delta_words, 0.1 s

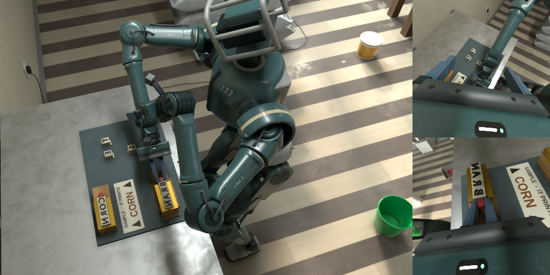R -155 1173 729, 25 59 -77, -95 -1 -31, 16. L -175 881 795, -54 66 52, 77 14 63, 110. Base. Camera 1231, 0 79 61, 100 0 0

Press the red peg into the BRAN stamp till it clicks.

R up 1 tipaway 2 close 16 L left 1 near 1 tipaway 0 B500500500
